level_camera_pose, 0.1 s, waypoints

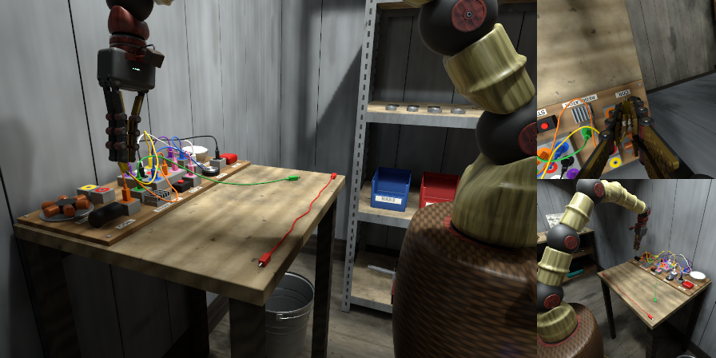R -269 161 649, -7 97 -23, -56 -23 -80, 11. Base. Camera 310, 0 31 95, 100 0 0
R433540412493597477444477420011 B500500500

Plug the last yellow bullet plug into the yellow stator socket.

R415537415476597491450480416000
